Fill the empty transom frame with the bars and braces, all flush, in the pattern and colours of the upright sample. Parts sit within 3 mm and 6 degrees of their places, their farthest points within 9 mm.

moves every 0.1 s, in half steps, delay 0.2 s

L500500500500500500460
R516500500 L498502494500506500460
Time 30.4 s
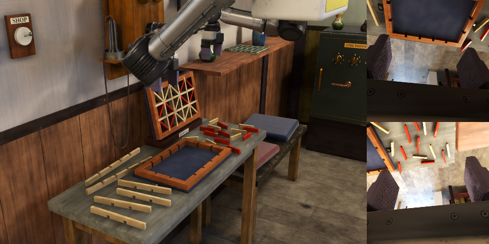C521 R531589677500600500553500585094e609552654 L484597585500600500553500585094e476556504

R543498500 L491504484500516500460
R574496499 L486506472500524500460
R595494499 L481508463500532500460
R602494500 L478510460500538500460
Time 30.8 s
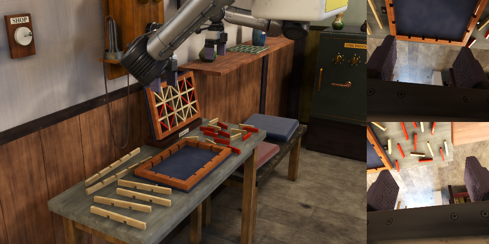C521 R537589676500600500553500585094e613552654 L483597583500600500559500581076e476556503

R599496500 L478510460500538500500
R581496501 L477510462500538500500
R559496501 L477508459500538500500
R534498499 L475508460500538500500
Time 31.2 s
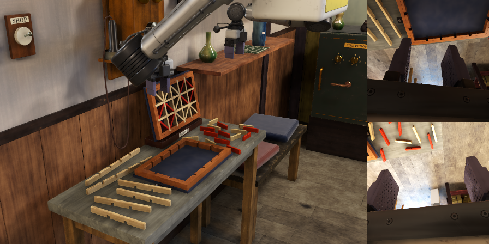C521 R558588676500600500553500585094e634544654 L478599575500600500579500562040e472554494

R514500498 L475510460500538500500
R503500500 L478510460500538500500
L477508459500538500500
L477508459500538500500
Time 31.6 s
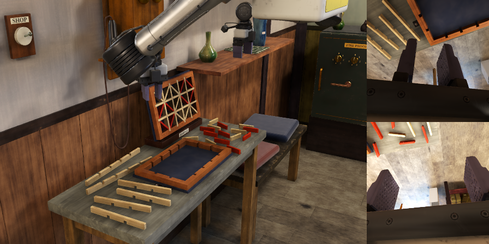C521 R564587676500600500553500585094e643539653 L473601566500600500593500537032e468550486

L475510460500536500500
L472510463499536501500
L469510468499538501500
L465508472500538500500
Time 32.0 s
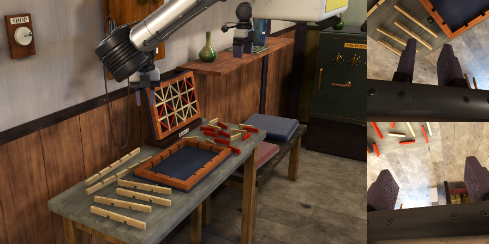C521 R564587676500600500553500585094e643539653 L468603558500600500599500510032e465547477

L460508479500538500500
L458506489500538500500
L455506500500538500500
L455504510500538500500
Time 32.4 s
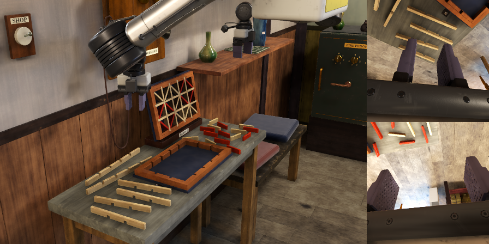C521 R564587676500600500553500585094e643539653 L461605552500600500598500482032e463543473

L456502517500538500500
L460500522500536500500e487482530
L465500523500534500500
L472500522500530500500
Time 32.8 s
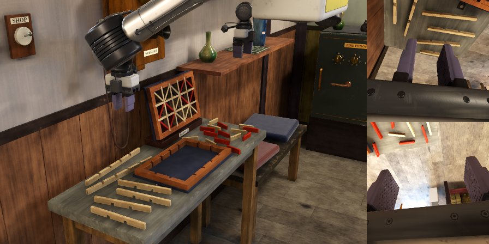C521 R564587676500600500553500585094e643539653 L451606555500600500589500455032e461540475

L479500516500522500500
L490500509500512500500
hold
hold
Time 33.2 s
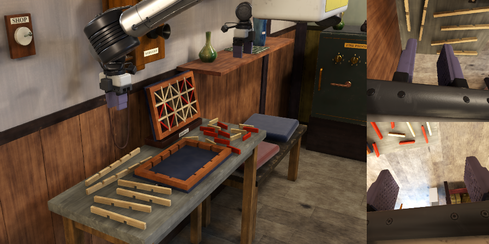C521 R564587676500600500553500585094e643539653 L446606559500600500579500439032e459537481

L500500500
R500502500 L500502500
R500510500e499514499 L500510500e499510501
R500522500e499526499 L500522500e499522501
R500534500e500536500 L500532500e500534500
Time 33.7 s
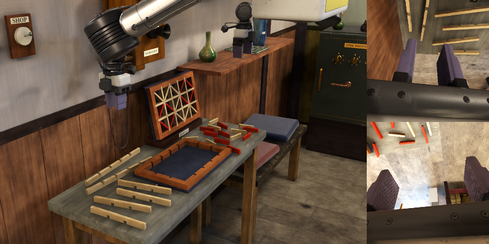C521 R564587676500600500553500585094e643539653 L445606559500600500579500438032e459537482

R500542500e500540500 L500540500e500540500
R500550500e499546499 L500550500e501546501
R499552499e499546499 L500552500e501546501
R499546499e500544500 L500548500e501544501
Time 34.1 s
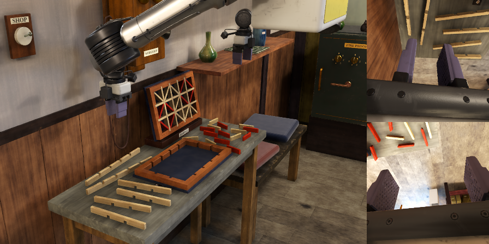C521 R564595677500600500553500585094e643546653 L445614559500600500579500438032e459544482

R500540500e500542500 L500542500e500542500
R500540500e500542500 L500540500e500542500
R500542500e500542500 L500542500e500542500
R500544500e500544500 L500544500e500544500
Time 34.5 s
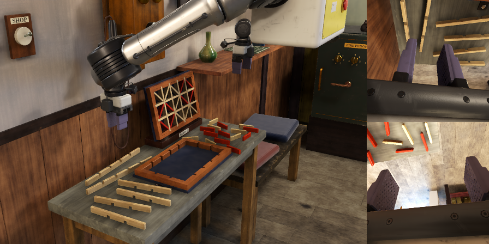C521 R564605676500600500553500585094e642556653 L445624559500600500579500438032e459553482

R500544500e500544500 L500544500e500544500
R500542500e500542500 L500540500e500542500
R500542500e500540500 L500540500e500542500
R500540500e500540500 L500540500e500540500
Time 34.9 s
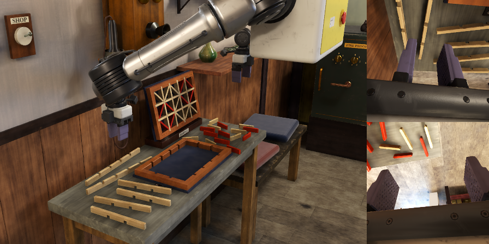C521 R564615676500600500553500585094e642565653 L446634559500600500579500438032e459563482

R500540500e500540500 L500542500e500540500
R500540500e500540500 L500540500e500540500
R500540500e500542500 L500540500e500540500
R500540500e500542500 L500540500e500542500
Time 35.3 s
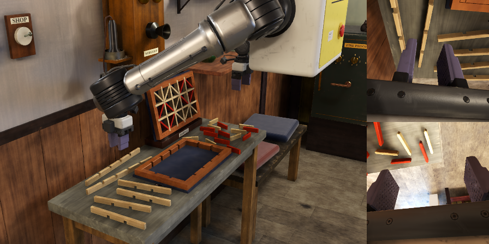C521 R564624676500600500553500585094e642574653 L445642559500600500579500438032e459571482

R500540500e500542500 L500540500e500542500
R500540500e500540500 L500540500e500540500
R500538500e500540500 L500540500e500540500
R500536500e501538501 L500536500e499538499
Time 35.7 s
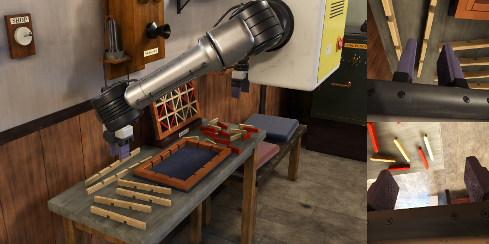C521 R564632676500600500553500585094e642582653 L446651559500600500579500438032e459580482

R500530500e503536503 L500528500e496536498
R500518500e503524503 L500518500e496524498
R500508500 Le499510499
hold
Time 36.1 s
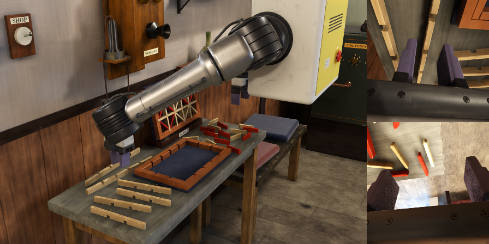C521 R564639676500600500553500585094e642591653 L446658559500600500579500438032e459588482

hold
hold
L500502500
L500506500500500500493
L503524503
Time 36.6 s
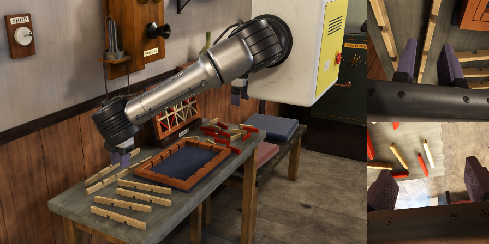C521 R564640676500600500553500585094e643592653 L446658559500600500579500438032e459590482

R500500500 L505542506
L505546503
L504538502
L500520500
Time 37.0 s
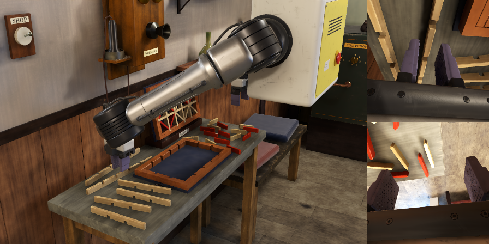C521 R564640676500600500553500585094e643592653 L446663560500600500579500438025e460592483

hold
hold
hold
L500502500500500500475
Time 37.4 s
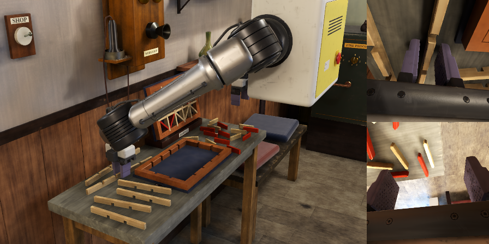C521 R564640676500600500553500585094e643592653 L446668560500600500579500438025e461594484

hold
hold
hold
hold
hold
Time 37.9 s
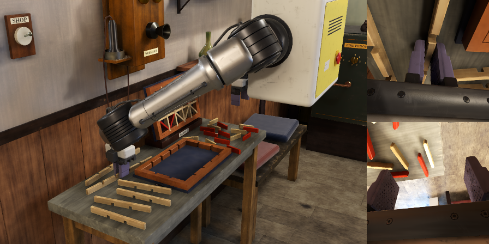C521 R564640676500600500553500585094e643592653 L446668560500600500579500438009e461594484

hold
hold
L500470500
L504442502
L524438506
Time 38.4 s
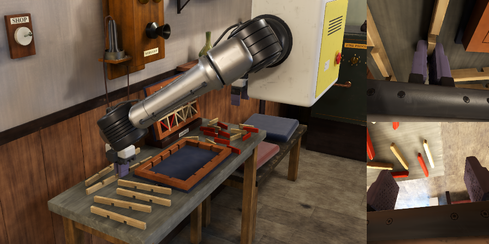C521 R564640676500600500553500585094e643592653 L446668560500600500579500438008e461594484

L552452513500498500500
L584472525501496499500
L603488532501494499500
L611498532500494497500
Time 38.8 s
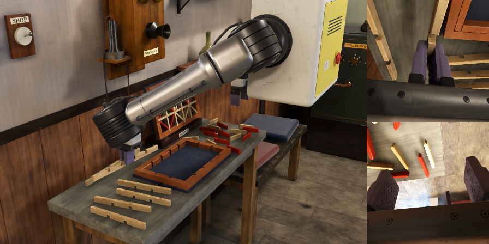C521 R564640676500600500553500585094e643592653 L454656562500600500579501439008e459591482

L609500532501494499500
L607500531501494499500e519526539
L610502531501494499500
L609502532
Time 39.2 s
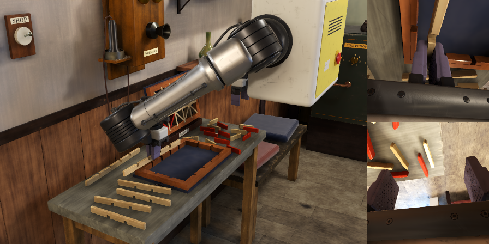C521 R564640676500600500553500585094e643592653 L477655569501600502582500443008e463596487

L607504531500496500500
L593508527500494497500
L575514522
L546518513501498499500
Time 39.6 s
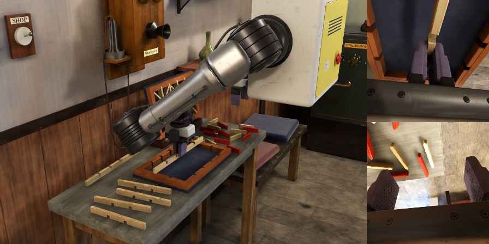C521 R564640676500600500553500585094e643592653 L500656575501600502584500446008e469602497

L522516507
L507510502
hold
hold
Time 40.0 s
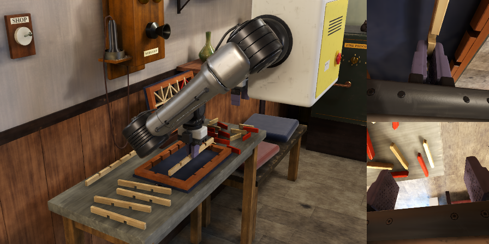C521 R564640676500600500553500585094e643592653 L509659578502600503585500447008e474607502

hold
L497508500
L497516500
L498512494
L495506491501500501500
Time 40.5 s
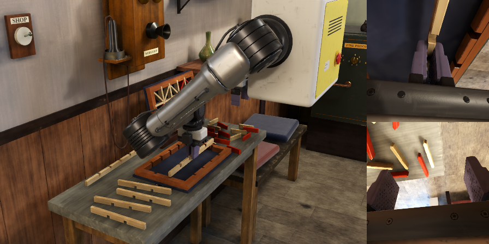C521 R564640676500600500553500585094e643592653 L508660578502600503585500447008e474607502

L495506491499500501500
L496510493497500503500
L497514497497500503500
L500516500
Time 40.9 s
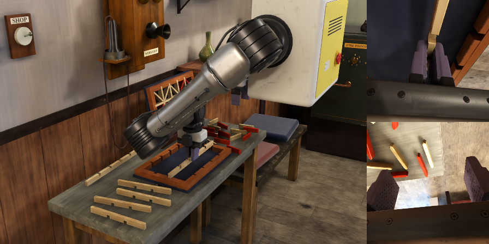C521 R565640677500600500553500585094e643592653 L508662577501600502585500447008e474608502

L500520500
L500524500
L500526494500500500500
L501522492497500500500
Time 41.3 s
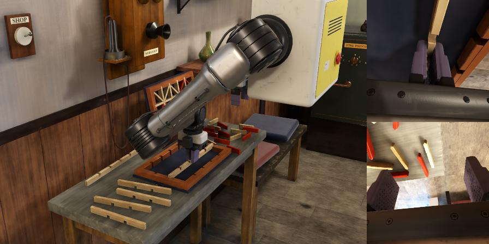C521 R564640676500600500553500585094e643592653 L508664577500600501585500447008e475608503

L500512494
L499502499500500500500
L500502500
hold
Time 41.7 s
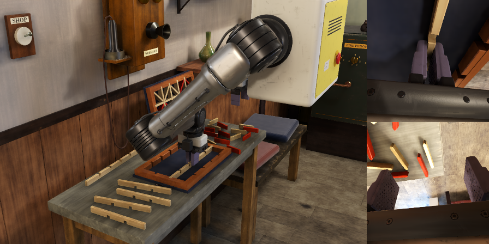C521 R564640677500600500553500585094e643592653 L508666577500600500585500447008e476609502

hold
hold
L500502500500498500524
hold
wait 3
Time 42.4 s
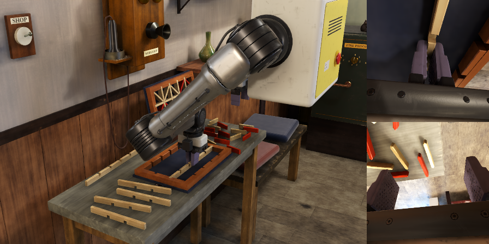C521 R564640676500600500553500585094e643592653 L508666577500600500585500447008e476609503

L500500500500500500500
hold
hold
hold
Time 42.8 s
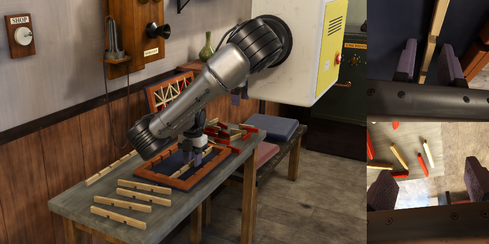C521 R564640676500600500553500585094e643592653 L508666577500600500585500448032e476609503

hold
L500472500
L494450500
L469456498
L439476495
L417488494500498500500
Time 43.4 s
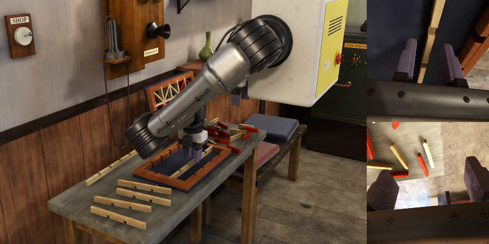C521 R564640676500600500553500585094e643592653 L508661577500600500585500448032e475608503

L404496491
L399498491500498500500e469466477
L400500493
L398500494500498500500
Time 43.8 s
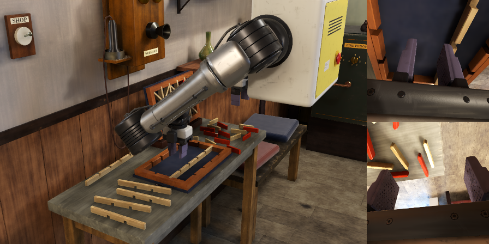C521 R564640676500600500553500585094e643592653 L492658576500600500586500448032e469602498

L400500493
L400498493500498500500
L400500490
L400500493
